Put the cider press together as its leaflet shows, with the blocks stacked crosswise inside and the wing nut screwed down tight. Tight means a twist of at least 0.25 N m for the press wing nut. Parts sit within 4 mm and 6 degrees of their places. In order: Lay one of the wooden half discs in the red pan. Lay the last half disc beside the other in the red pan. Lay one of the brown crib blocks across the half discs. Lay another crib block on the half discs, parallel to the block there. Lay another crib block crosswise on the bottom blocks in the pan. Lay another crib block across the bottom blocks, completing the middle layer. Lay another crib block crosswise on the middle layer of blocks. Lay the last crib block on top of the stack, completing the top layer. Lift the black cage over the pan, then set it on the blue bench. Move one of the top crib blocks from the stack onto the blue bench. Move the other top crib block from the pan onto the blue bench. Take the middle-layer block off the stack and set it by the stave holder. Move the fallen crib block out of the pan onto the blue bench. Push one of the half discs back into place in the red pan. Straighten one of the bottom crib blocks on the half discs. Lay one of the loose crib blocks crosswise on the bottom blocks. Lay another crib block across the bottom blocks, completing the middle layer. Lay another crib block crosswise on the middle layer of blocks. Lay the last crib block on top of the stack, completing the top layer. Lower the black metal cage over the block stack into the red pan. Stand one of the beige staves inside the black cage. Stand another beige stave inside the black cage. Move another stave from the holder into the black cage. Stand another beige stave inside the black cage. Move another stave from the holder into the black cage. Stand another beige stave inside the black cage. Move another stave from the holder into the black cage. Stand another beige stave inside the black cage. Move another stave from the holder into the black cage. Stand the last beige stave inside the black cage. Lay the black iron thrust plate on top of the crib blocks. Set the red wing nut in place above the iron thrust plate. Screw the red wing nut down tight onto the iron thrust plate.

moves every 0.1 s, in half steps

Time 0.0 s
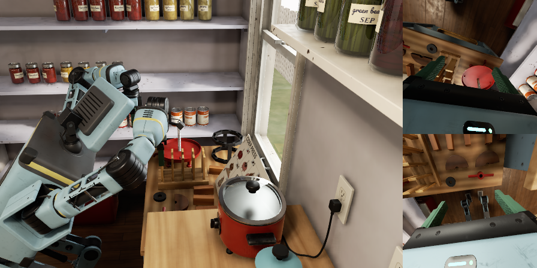C527 R461673543501600500516500401110e443641471 L421674624501600501483500598110e354632659

hold
R500494500 L500496500
R498482499e508506506 L498484499e493478493
R497468501e512504508 L497468501e488456489
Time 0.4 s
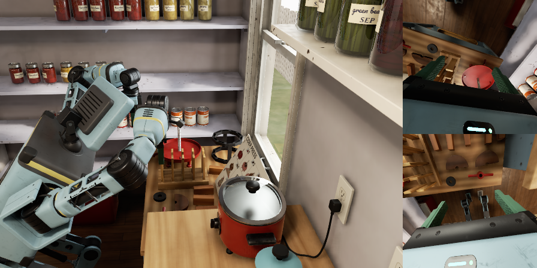C527 R460670543500600500516500401110e444641472 L421672624501600501483500599110e353630659

R498456499501500498500e508492510 L498454499501500498500e489444488
R498446499e501480513 L498448499e492444487
R500450500e498476513 L500450500e493448488
R502460501e499474509 L502458501e494454491
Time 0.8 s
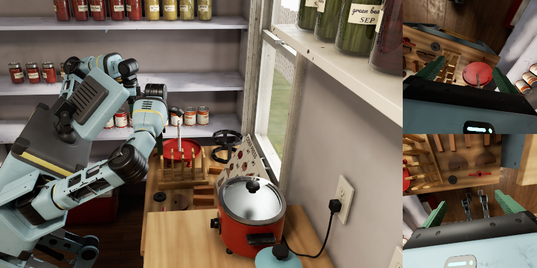C527 R460660543501600501516500401110e444637474 L420662624501600501483499599110e351618656

R502464501e498474506 L502464501e494456494
R500460500e497472508 L500460500e494454494
R500460500e497470508 L500458500e497454493
R500460500e496468507 L500460500e497456493
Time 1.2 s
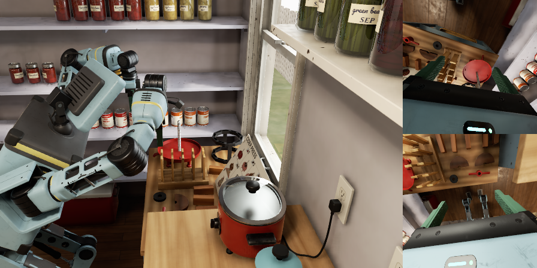C527 R460651543501600500516500401110e444631476 L420652624501600501483499599110e350608654

R502462501e497468505 L502462501e496458495
R502462501e495466504 L503460499e497456493
R502464501e495464504 L503464499e499458494
R501472498e497468501 L500472500e499462497
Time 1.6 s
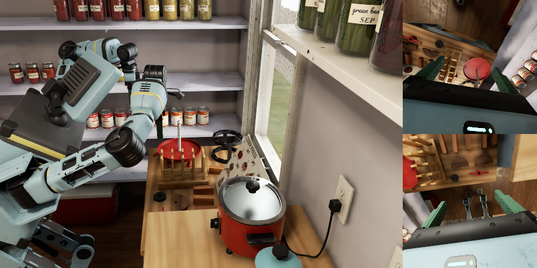C527 R460642543501600500516500401110e443624477 L421644624501600501483499599110e350599653

Re499482497 L502488501e500474500
R502500501
R502502501499500502500
hold
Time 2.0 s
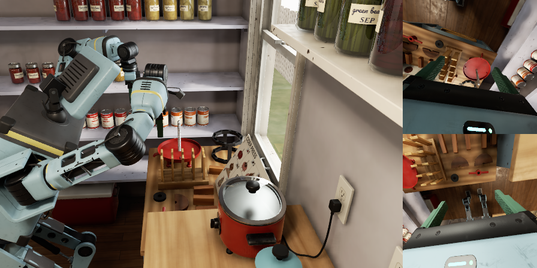C527 R461642543500600500516500401110e443622476 L421644624501600501483499599110e350596653

hold
hold
B504503494
B513510482
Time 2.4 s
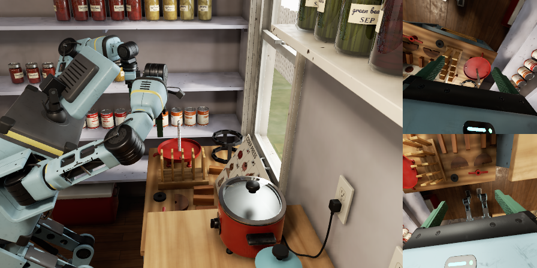C527 R461642542500600500515500401110e443622476 L423643624501600501484499599110e351596653

L503500502499500502500 B525517467
B534523454
B540527447
B541528445
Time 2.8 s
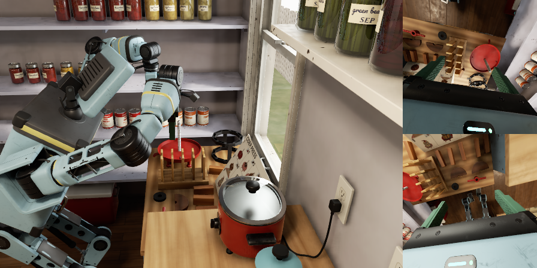C527 R476642538500600500501500400110e447622474 L449643624500600500498500600110e378596661

L498500499 B537526450
B529520460
B519513475
B507505490
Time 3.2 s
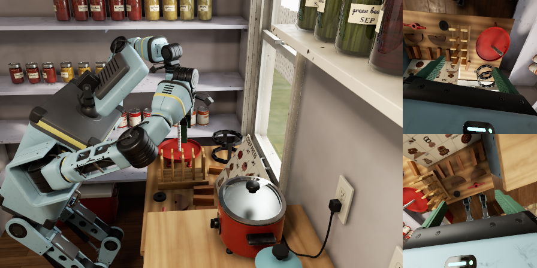C527 R487642533500600500491500400110e452622472 L469644621500600500508500600110e406596666

hold
hold
hold
hold
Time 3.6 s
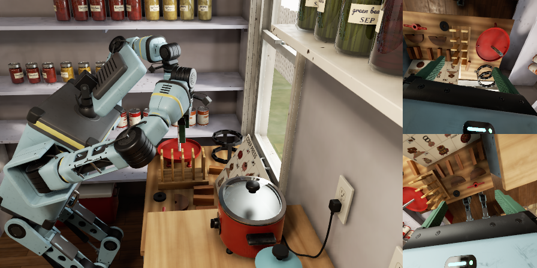C527 R485642532500600500491500400110e451622472 L467643621501600500508500600110e406596666

hold
hold
R496502492
R487512459500500494500e486490444
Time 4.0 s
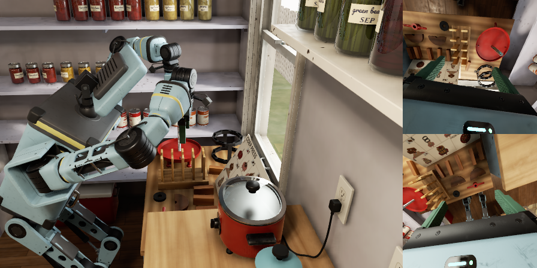C527 R485642532500600500491500400110e452622472 L467643621500600500508500600110e406596666

R476522424500500489500e464476396
R468526404498500487500e447472380
R466526403498500487500e447492386
R467526406500500487500e450510396
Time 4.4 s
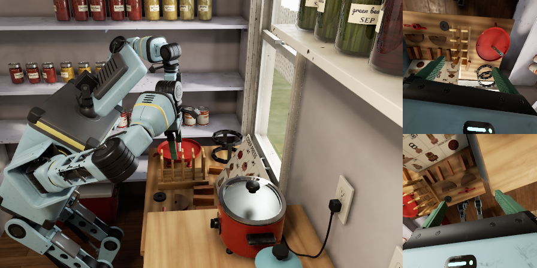C527 R479647514510599499491500400110e442618449 L467643621500600500508500600110e406596666

R472528405500500487500
R470528405498500487500
R470526405498500487500
R470526405498500487500
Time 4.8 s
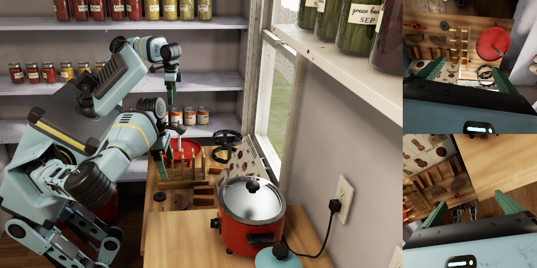C527 R473653493520598499491500400110e430625428 L468643621500600500508500600110e406596667

R471524412498500489500
R480514447498500493500e452518456
R493506483
R500500500
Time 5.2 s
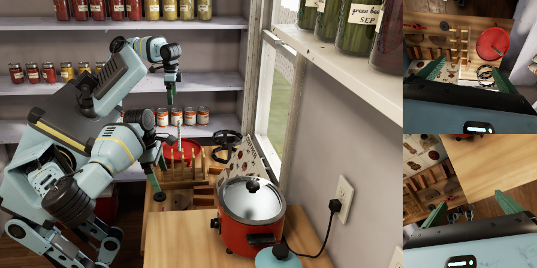C527 R468657481526596498491500400110e420629418 L468643621500600500508500600110e406596666

hold
hold
L499500502
L500500506498498499500
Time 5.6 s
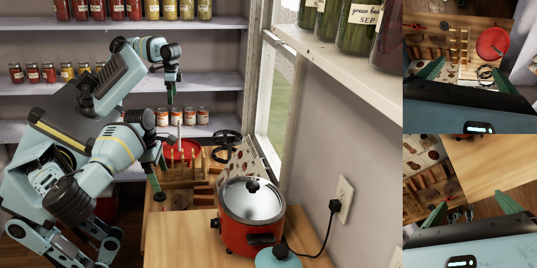C527 R468657481526597498491500400110e420629418 L468643621501600500508500600110e406596667

L499500515
L498502523497498497500e484508516
L496502528495496496500e476512519
L497504533493496495500e474520525
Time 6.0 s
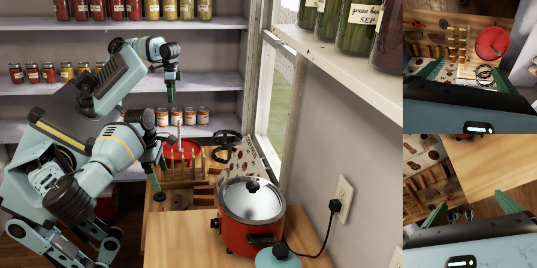C527 R468657481526597498491500400110e420629418 L467644626503600497506503600110e403598670

L496506537491496495500e473526529
L496508541490496492500e469532534
L495512545488496492500e469538536
L493518544487496494500e468546538
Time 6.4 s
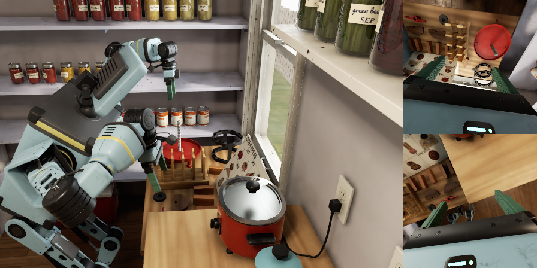C527 R468657481526597498491500400110e420629418 L466646635508599489503511599110e397605677

L494524542486498493500e470552536
L495530539486500493500e474560538
L498534531483502494500e481564536
L500538523481504493500e486570533
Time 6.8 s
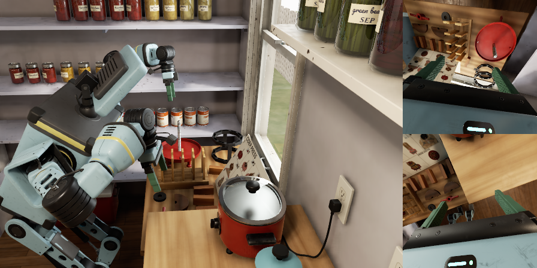C527 R468657481526597498491500400110e420629418 L466652642512597478504521598110e391618685

L504544514482506492500e491576531
L508548503482510492500e502578526
L512548489482514492500e512578521
L515548476482518492500e522580516
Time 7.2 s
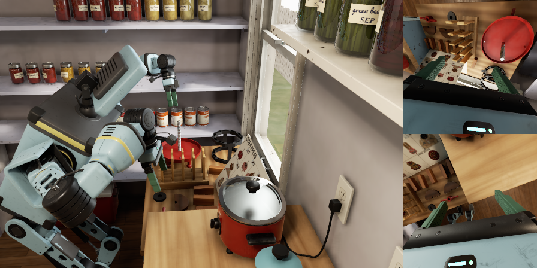C527 R468657481526597498491500400110e420629418 L468663641516591462515536592110e391635691

L520544460484522490500e532578511
L523542447487524489500e547576506
L524536436487528489500e553576499
L524530426488530487500e562566492
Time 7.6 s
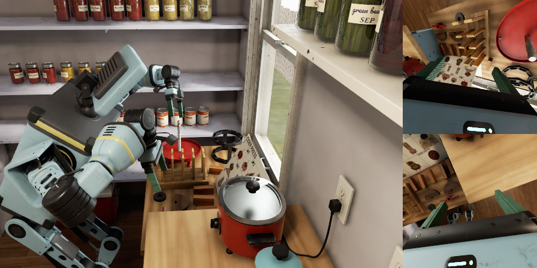C527 R468656481526597498491500400110e420629418 L472671629514585449535544583110e400652692

L523524417492532487500e567552485
L520516407495536485500e576540478
L515510402497538484500e580530471
L511506400499536485500e576520469
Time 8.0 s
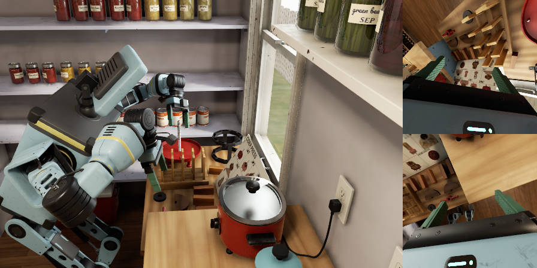C527 R468657481526597498491500400110e420629418 L476674608509582443561541568110e416662687

L505502402501536484500e576508465
L499498404504536482500e572500464
L496496408505536480500e570490459
L492496414507534481500e566486455
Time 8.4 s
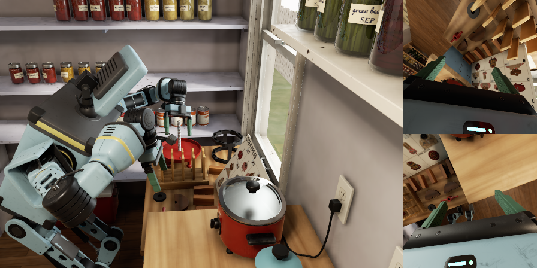C527 R468656481526597498491500400110e420629418 L475674588504583444582529550110e432662679

L487496421508532482500e559478457
L485498429510530482500e552472459
L486496438510528482500e545468461
L485498446512526485500e540468463
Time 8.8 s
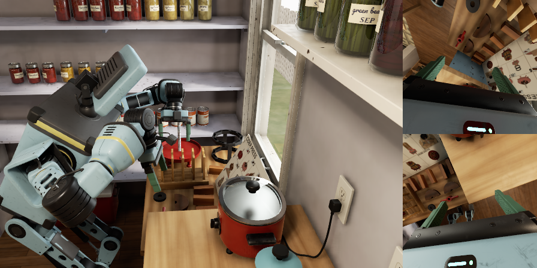C527 R468657481526597498491500400110e420629418 L472673573504586450594514532110e444656669

L485500452511524487500e536470464
L487502459510520489500e530474468
L488502468508516488500e523476472
L490502475508514490500e515476480
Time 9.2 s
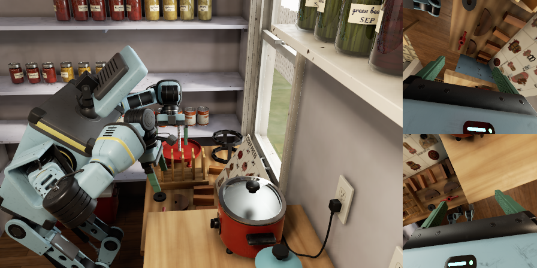C527 R468657481526597498491500400110e420630418 L469673565505590456598504518110e451650662

L492500480505510493500e510476482
L494502487504506495500
L496502492503504497500
hold
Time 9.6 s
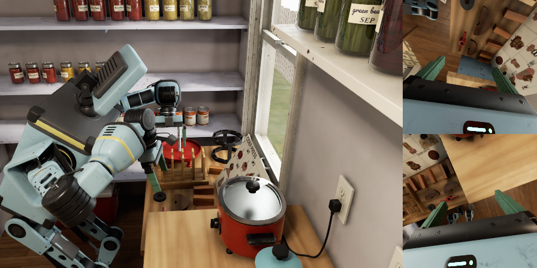C527 R468657481526597498491500400110e420629418 L467674563506591458599500514110e453647659

hold
hold
L509538480504500501494
L519580458506500500487
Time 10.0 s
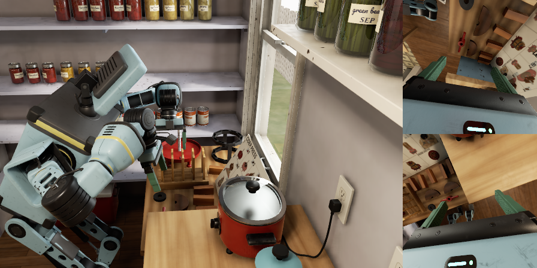C527 R468657481526597498491500400110e420629418 L468676561506591459599500514104e454648657

L523600447508500501500
L520596448508500501494e532534452
L520596450508500501500e529534447
L522594450508500501494e527540442
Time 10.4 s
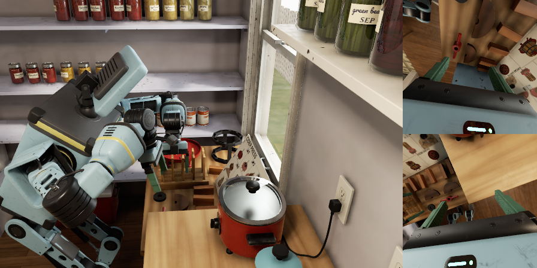C527 R468657481526597498491500400110e420629418 L473700548504594465599500513085e461656646

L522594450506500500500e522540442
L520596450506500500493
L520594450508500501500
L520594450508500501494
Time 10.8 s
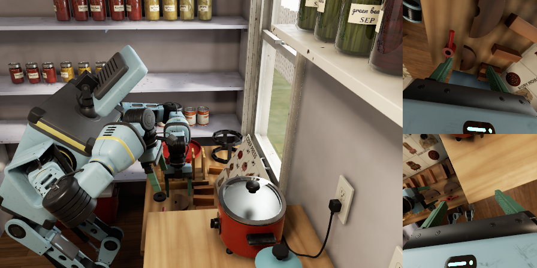C527 R468657481526597498491500400110e420629418 L477721537503596471599501513072e465665632

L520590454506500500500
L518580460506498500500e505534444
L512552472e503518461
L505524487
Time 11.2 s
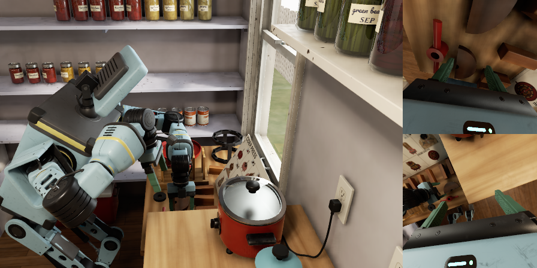C527 R469657481526597498491500400110e420629418 L480734530503597474599500514072e466673621

L501508496
hold
hold
hold
L496514488500502500500
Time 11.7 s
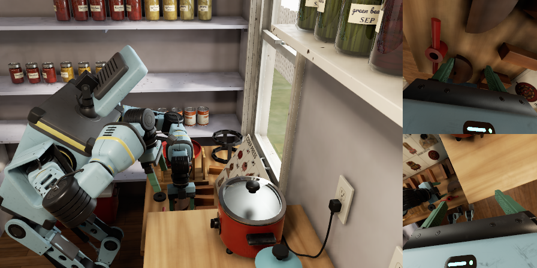C527 R468657481526597498491500400110e420629418 L480736529504596474599500514072e466673620

L493530478502504501500
L492540480
L497540490
L499532497
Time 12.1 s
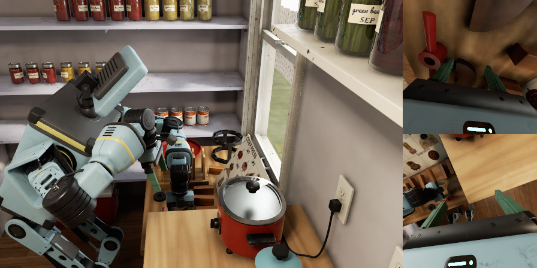C527 R468657481526597498491500400110e420629418 L478744525502597475599501512072e466678616

L502520501
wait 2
L500500500
hold
L500496500
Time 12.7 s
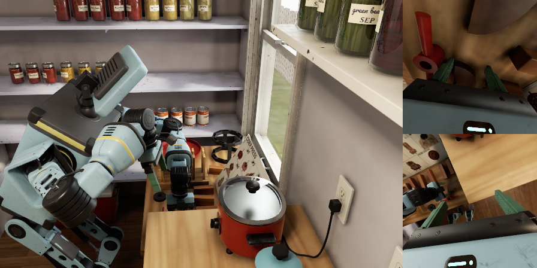C527 R468657481526597498491500400110e420629418 L479745525503597475599500512072e465679615

L499476497500504500500
L499458496502512501500
L499466497510532501500
L497486501517552500500e509468467
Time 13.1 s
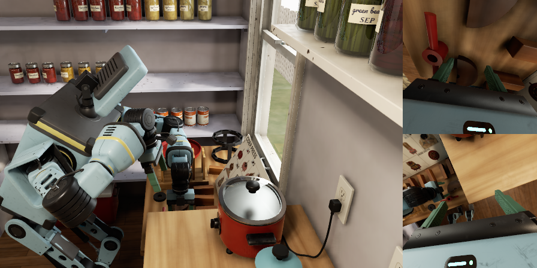C527 R468657481526597498491500400110e420629418 L479739525500597478600500501072e466675614

L496496501518562498500
L499496502518564496500
L499498502519564494500
L502496501517564493503
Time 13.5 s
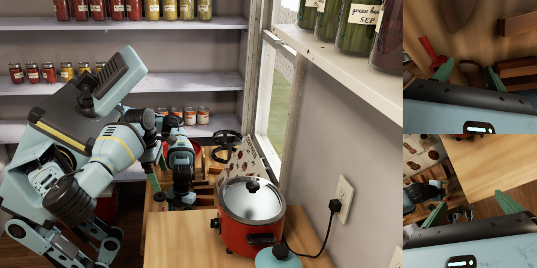C527 R468657481526597498491500400110e420629418 L478739526497600493589500455072e467671605

L502496501516564491500e501478466
L504496499515564488500
L504498499512564485500
L505498498510564484500
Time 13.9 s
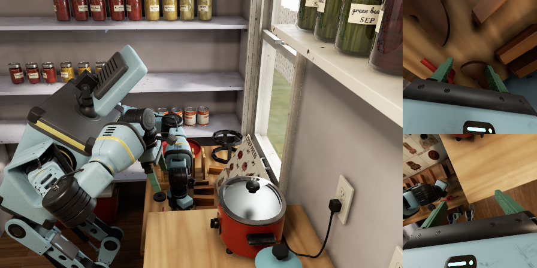C527 R468657481526597498491500400110e420629418 L479738525505600504558500419075e467667599

L506498496510564484500e501476490
L506496494508564482500
L506496494505562480500
L506496494502562482503
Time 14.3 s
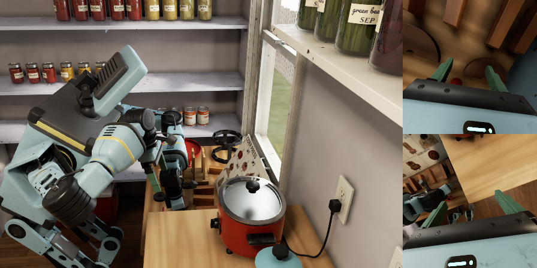C527 R468657481526597498491500400110e420629418 L480738524521598503514500401075e468662598

L506496494500564481500
L505498491498564480500e504482520
L506496489496562482500e504480520
L504496489493562483500e503486533
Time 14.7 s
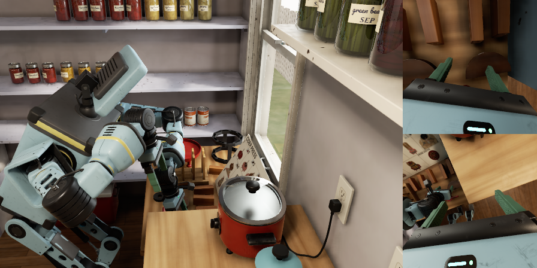C527 R468657481526597498491500400110e420629418 L481737522533594489467500405078e469659602

L502496488491564484500e503490535
L502496488489564483500e502492543
L501496485488562485500e501494540
L499496485485562488503e499494544
